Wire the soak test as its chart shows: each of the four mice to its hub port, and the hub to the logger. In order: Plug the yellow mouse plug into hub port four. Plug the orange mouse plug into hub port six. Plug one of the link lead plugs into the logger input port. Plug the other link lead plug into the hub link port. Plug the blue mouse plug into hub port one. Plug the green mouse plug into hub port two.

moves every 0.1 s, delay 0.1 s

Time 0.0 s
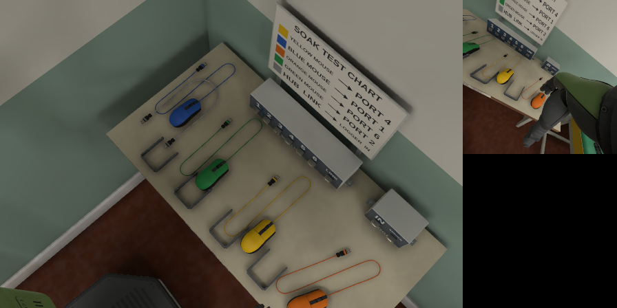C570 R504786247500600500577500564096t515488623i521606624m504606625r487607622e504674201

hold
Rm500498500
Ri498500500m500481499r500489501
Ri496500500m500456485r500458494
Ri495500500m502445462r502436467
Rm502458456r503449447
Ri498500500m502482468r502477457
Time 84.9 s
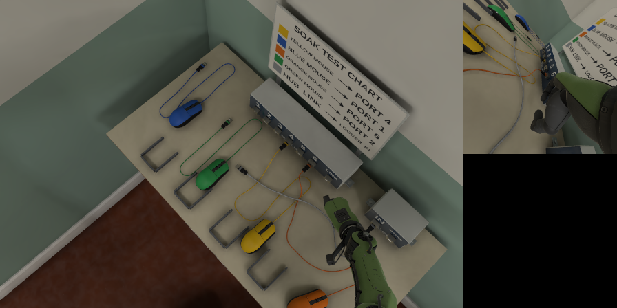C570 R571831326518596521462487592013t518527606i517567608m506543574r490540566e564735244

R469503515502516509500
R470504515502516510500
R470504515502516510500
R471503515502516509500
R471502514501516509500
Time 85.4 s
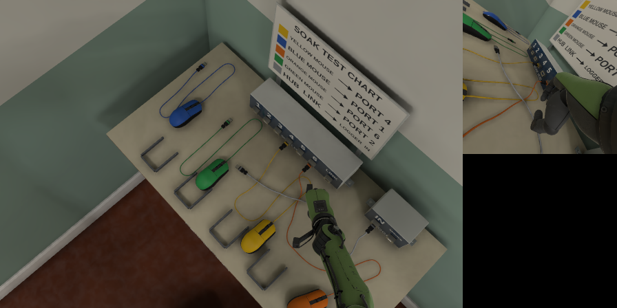C570 R555833333508597521493480598013t518527606i517567608m506543574r490540566e559745243

R471502514501516510500
R471502515501516510500
R471502516501516510500
R469501516500515510500
R468500517500515510500
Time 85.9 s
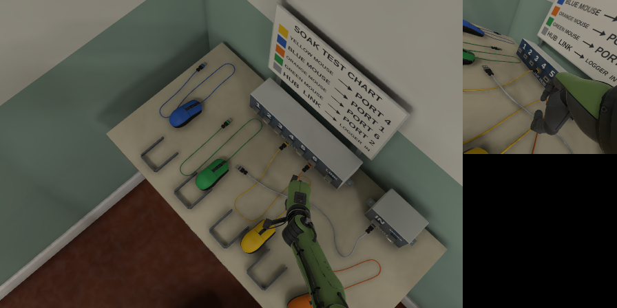C570 R539834341497598522525480595013t518527606i517567608m506543574r490540566e550756245

R467500518500515510500
R466499519499515511500
R465498520499515511500
R467497519498513510500
R471497517498511509500
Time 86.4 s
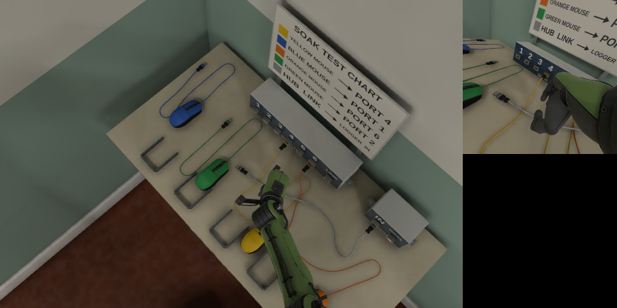C570 R522834350485596523552488584013t518527606i517567608m506543574r490540566e535766251

R478497512499508506500
R485497508499505504500
R492498504
R497499501500501501500
R499500500
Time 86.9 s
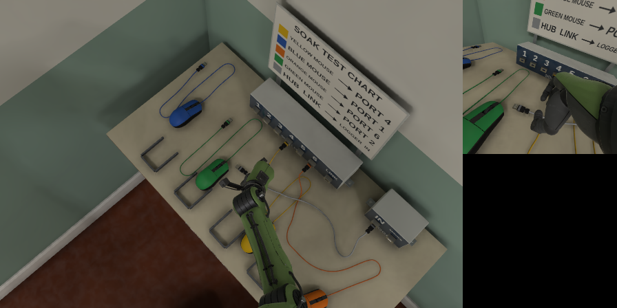C570 R511833356478595523564496577013t518527606i517567608m506543574r490540566e526769256

hold
hold
R500502500
R500506500e500506500
R500510500e500511500
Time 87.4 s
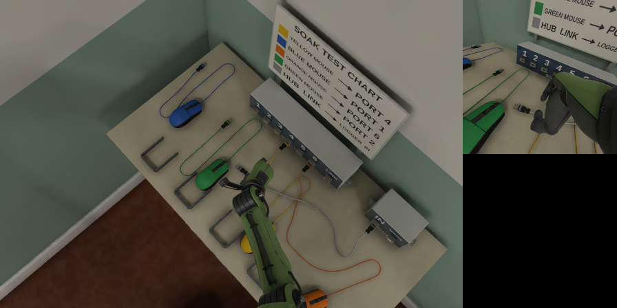C570 R511833356478595523564496577013t518527606i517567608m506543574r490540566e526770256

R500509500e501510499
hold
hold
hold
hold
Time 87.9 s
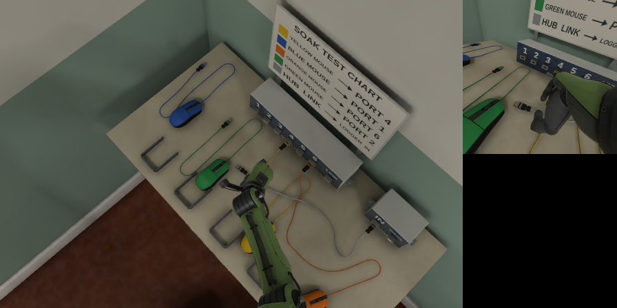C570 R511836356478595523564496577013t518527606i517567608m506543574r490540566e526773256

hold
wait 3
R497503503
R495506506499499500500
R492510510499499501500
R491512511499499501500
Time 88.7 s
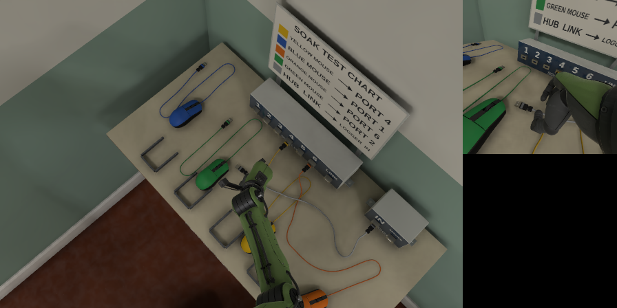C570 R510837357477595523564497577013t518527606i517567608m506543574r490540566e524773258

R492514509498499501500
R495513505
R498511502500500501500
R500508500500500501500
R500504500
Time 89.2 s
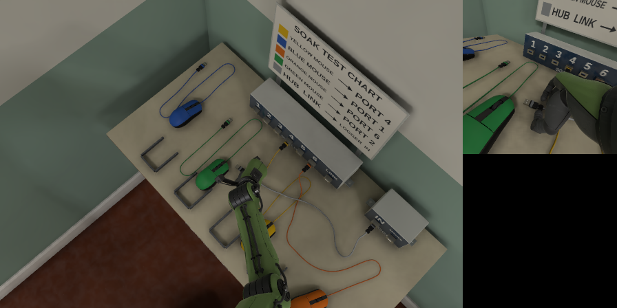C570 R506844361475595520563500578013t518527606i517567608m506543574r490540566e517774263

hold
hold
Rt500504500i501496500
Rt500505500i501495500
Ri501495500
R501501500i500495500
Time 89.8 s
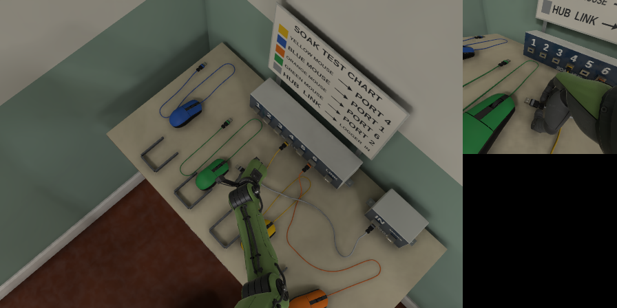C570 R506845361475595520562500578009t518529606i518564608m506543574r490540566e516774263

Rt500502500i500495500
Ri501495500
Rt500503500i501495500
Rt500502499i501496498
Rt501511494i502490493m500500497r500500498
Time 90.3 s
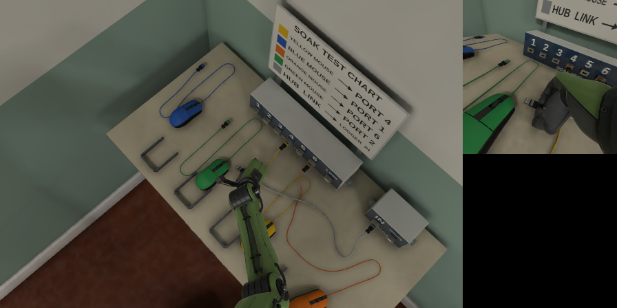C570 R506845361475595520562500578004t518532606i519558608m506543574r490540566e516774263

Rt502519488i504483487r500500497
Rt502516491i503485490m500500497
Ri503484489m500500497r500500497
Rt501514492i503486491m500500497r500500497
Rt502516491i504484489m500500497
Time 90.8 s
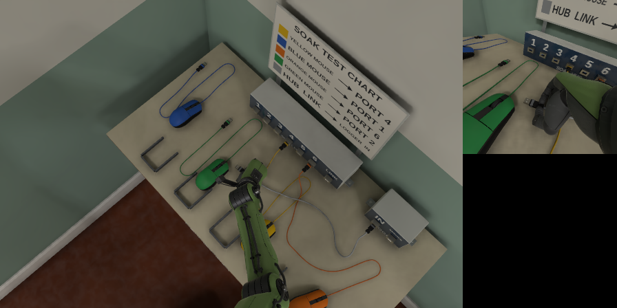C570 R506845361475595520562500578002t518534606i518558608m506543571r490540562e516774263

Rt501514492i503486491m500500497r500501497
R500500500t502517490i504483488m500500497
R500498500t502519488i504481486m500500497r500501497
R500494500t502518489i504482487m500500497
R500491501t501514492i503485490m500500497r500501497
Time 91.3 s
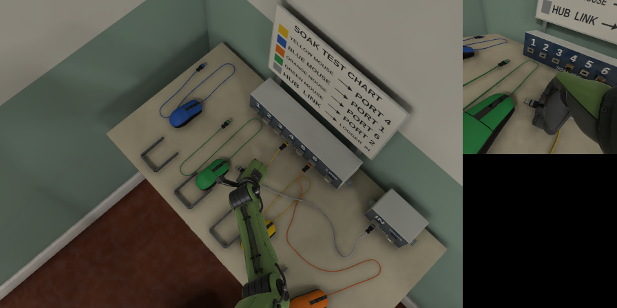C570 R506845361475595520563500578002t518534606i518558608m507543566r490541558e517774263

R500489500500500499500t501509495i502489493
R499486500500500499500t501508496i502491494m500501498
R501484500500501499500r500501500
R507483496500504499500m500502499
R514484491499508500500
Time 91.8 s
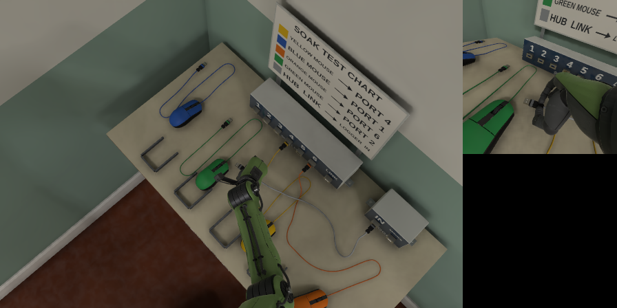C570 R507839361477595521563498577002t518534606i520558608m507544562r490542555e519774262

R522489486498512501500
R527495483497516501500
R529498482497518501500
R527498483497519501500
R525498483497519501500i500490494m500500501
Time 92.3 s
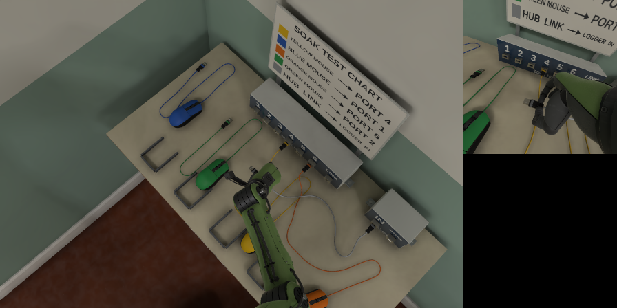C570 R518834354481596523579501561003t518534606i520558608m507545562r490543556e528771258

R523498484498520501500t501509495i501489493
R521498485498520501500t501508496i501490494
R520498486499519500500
R519498487499519500500
R518499487499520499500
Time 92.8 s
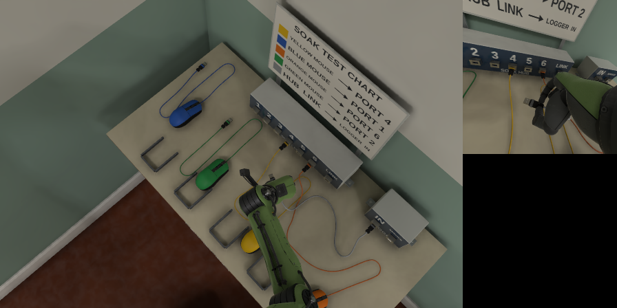C570 R530833346488596525595504530003t518534606i519558608m507545563r490543556e532769256

R517499488499520499500
R516499488499519499500
R515499488500519499500
R515498488500519498500
R515498489500520498500
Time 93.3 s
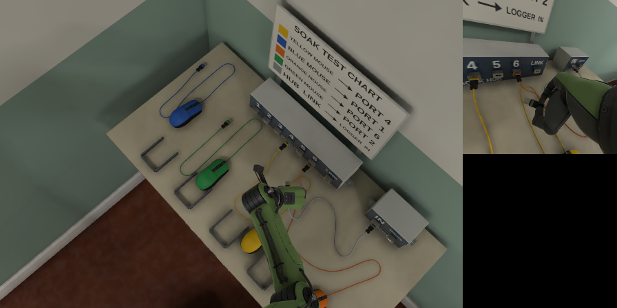C570 R539833340498596527600503496003t518534606i518558608m507545563r490543556e532769258

R514498489500520498500
R512499489500520498500
R511499489500519497500
R511498489500519497500
R511498490500519497500
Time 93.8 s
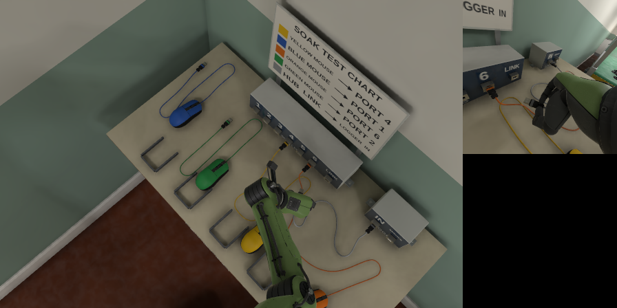C570 R547832334511596526592499461003t518534606i518558608m507545563r490543556e530768261

R509498491500517497500
R507498492500514497500
R505498494500511498500
R503498496500507498500
R502499498500503499500
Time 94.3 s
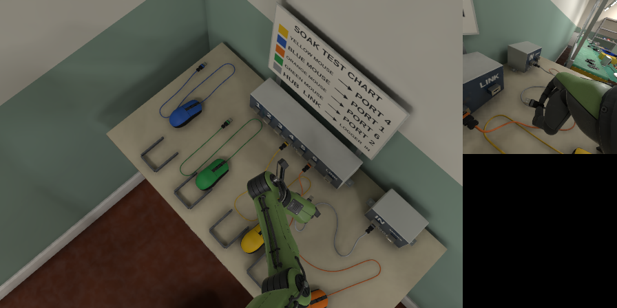C570 R551831330523595521578495437003t518534606i518558608m507545563r490543556e527768265

hold
hold
hold
B504500497
B516500489
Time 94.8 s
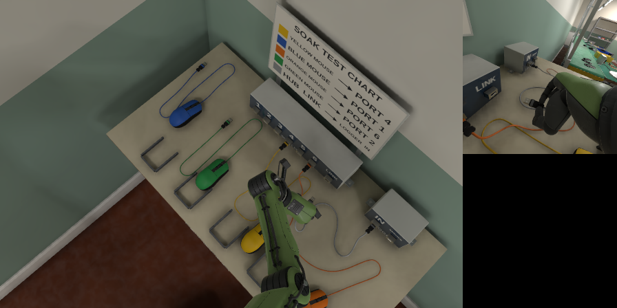C570 R552831329524595520576494435003t518534606i518558608m507545563r490543556e527768266

B533499476
R498501502499501500500 B545498461
R499502503 B547497457
B540498463
B526498475
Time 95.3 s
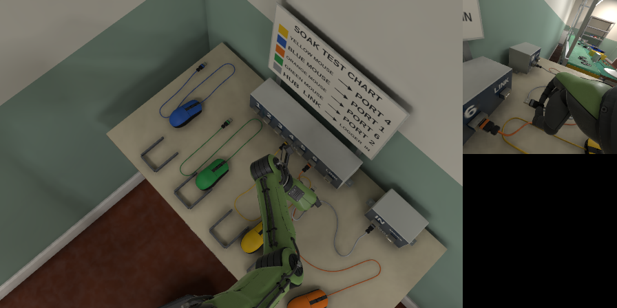C570 R554831339526595517570494429003t518534606i518558608m507545563r490543556e525767276

hold
R500498496
hold
hold
hold
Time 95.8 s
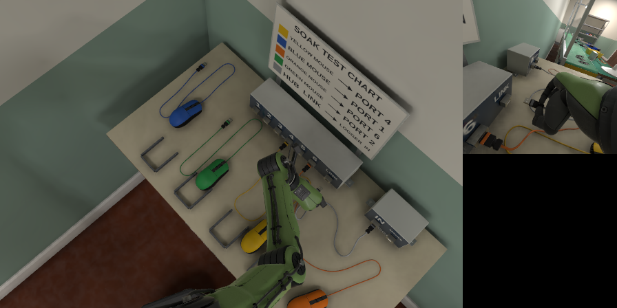C570 R557831338527595517568494427003t518534606i518558608m507545563r490543556e525767279

hold
hold
R500499499
hold
hold
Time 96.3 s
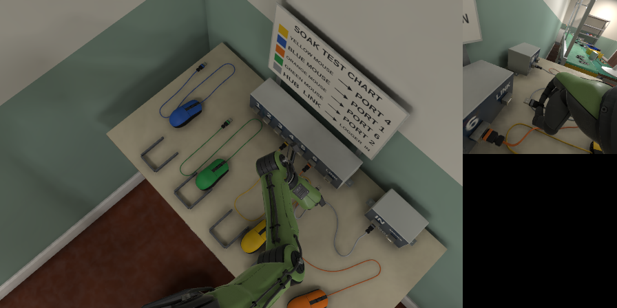C570 R557831339527595517568494427003t518534606i518558608m507545563r490543556e525767279

B500500500
R500504500e500505500
R500512499e500512500
R500518500e500519500
R500518500e500519500
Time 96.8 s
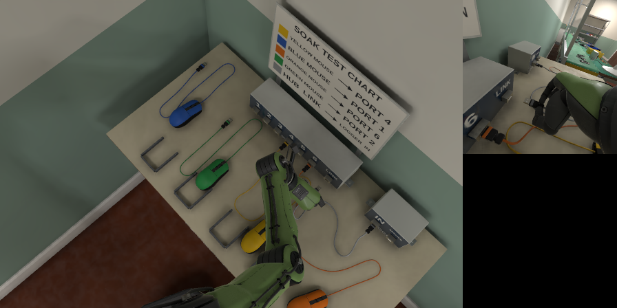C570 R557834339527595517568494427003t518534606i518558608m507545563r490543556e525769279

R500512501e500514500
hold
hold
hold
hold
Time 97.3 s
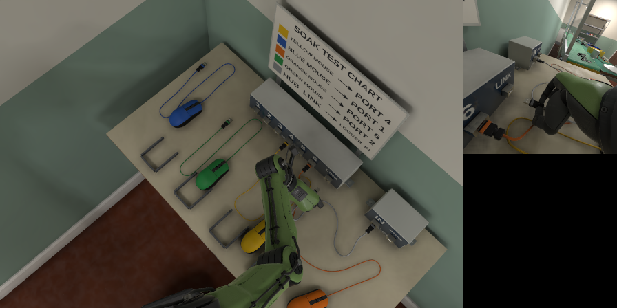C570 R557838339527595517568494427003t518534606i518558608m507545563r490543556e525775279

hold
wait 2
R502499502502500499500
R505497504504499499500
R508495508505499498500
R510495510506499498500
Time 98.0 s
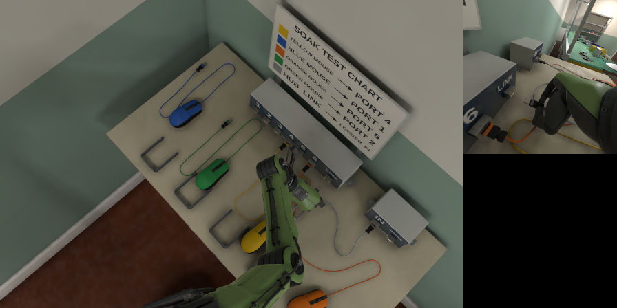C570 R558838340528594520569496427003t518534606i518558608m507545563r490543556e526775279

R509497509
R507499507
R504499504500500500500
hold
hold
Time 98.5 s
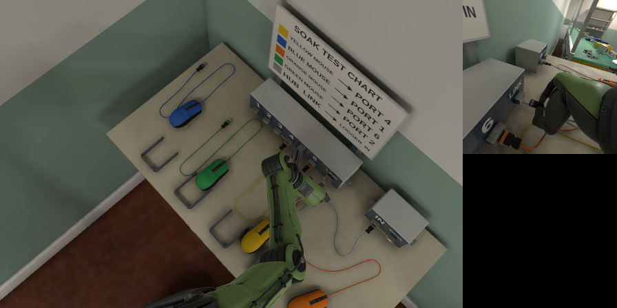C570 R562837344528593525569498427003t518534606i518558608m507545563r490543556e527773280

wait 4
R501499501
R502499502
R502499503500499500500
R502499502
R502499502500500500500
R502500502
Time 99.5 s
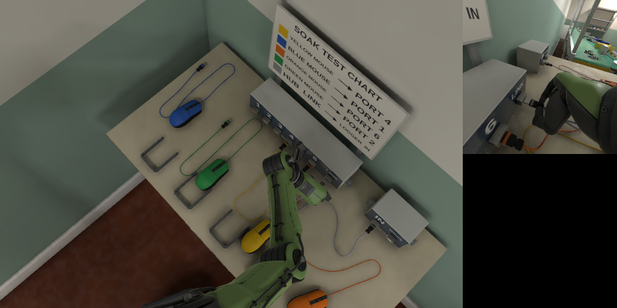C570 R562836345528593525569498428003t518534606i518558608m507545563r490543556e527773281

R502500502
R501500502
hold
hold
hold
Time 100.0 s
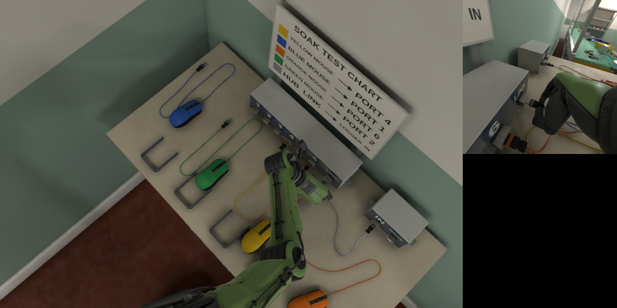C570 R563836346528593525569499428003t518534606i518558608m507545563r490543556e527772282

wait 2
R500500501
Rt500507496i502490493
hold
Rt500510495i503488492
Rt500512494i503486491
Rt501515492i503483488
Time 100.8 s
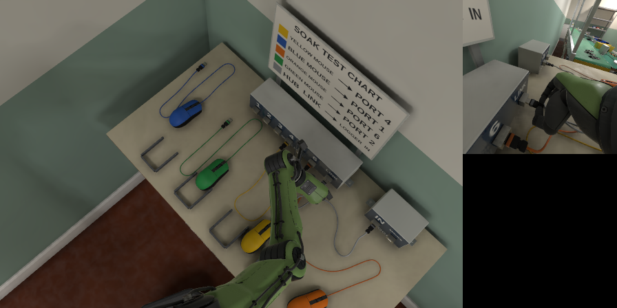C570 R563836346528593525569499428003t519534606i519558608m507545563r490543556e527772282

R501498502t501517490i501481486
R501498502499500500500t503519488i504479484
R502498503
R503499503499500501500t504519489
R503499504
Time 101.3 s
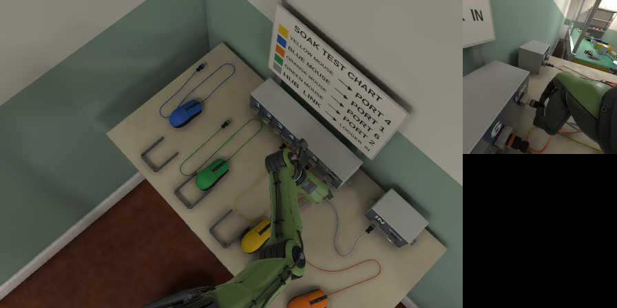C570 R564836346528593524569498428003t517534606i518558608m507545563r490543556e527772283

R504499505
R505500506500499501500
R506499507
R506499508500500501500
R507499508500500501500
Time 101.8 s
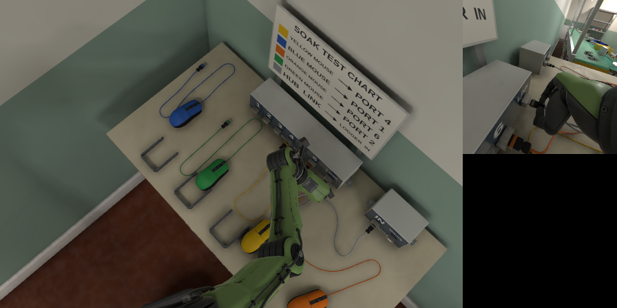C570 R564836347526594523569498428003t517534606i518558608m507545563r490543556e526771285

R506499508t504520488i505480486
R505499506
hold
hold
R502500503
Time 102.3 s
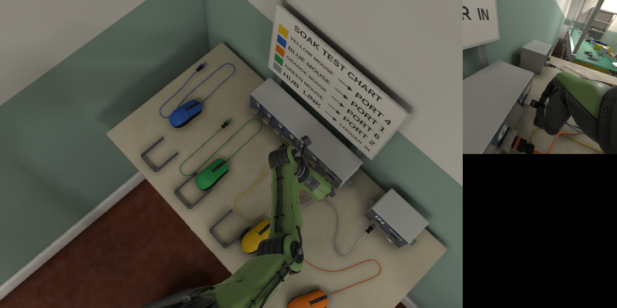C570 R565836348526594522569498427003t516534606i518558608m507545563r490543556e526770286

R500500501501499499500
R499500500
R498500499501500499500
hold
R498500499
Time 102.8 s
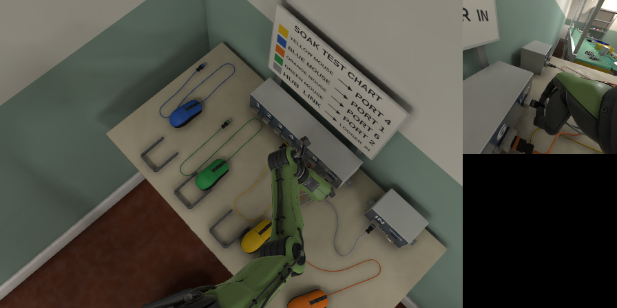C570 R565836348527593524569499428003t516534606i518558608m507545563r490543556e526771284

R499500500499500500500t503518488i504481486
R500499501t502514492i503486491
Rt501505498i501495498
R500499501500500500500t500499500i500501500
Rt500497500i500502500
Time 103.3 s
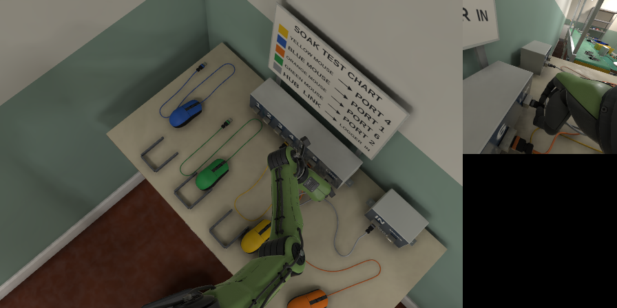C570 R565836347527593523569498428003t517534606i519558608m507545563r490543556e526771285

R500500501t500496502i500503500
Rt500495501i499504499
Rt500495500i499507499m500499505r500498504
Rt500497499m500498507r500499505
Ri499503500m500498507r500499505
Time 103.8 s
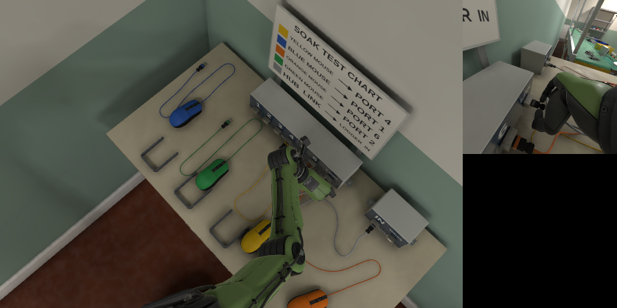C570 R565836348527593524569499428011t517529607i518564608m507545564r490543556e526771285

Rm500500506r500499506
Rm500500505r500499505
Rr500499504
hold
hold
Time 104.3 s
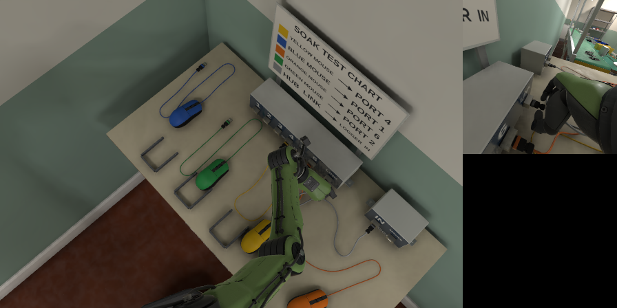C570 R565836348527594524569499428013t517527606i517567608m507543574r490540565e526771285

R499497499
R499494499500500499500
R498492498500500498500
R497492497
R496491496500500498500
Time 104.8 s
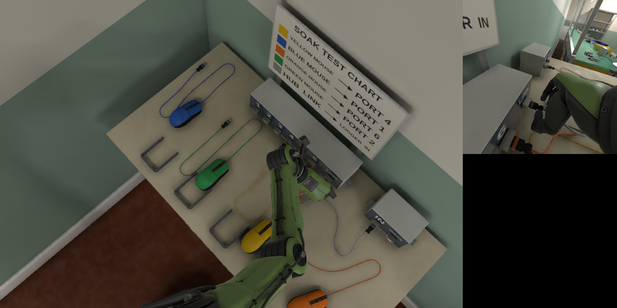C570 R564833347528593524569497428013t517527606i517567608m507543574r490540566e527771284

R495490495500500498500
R494489492500498497500
R495488490499496497500
R499491489496492497500
R503495489493488498500
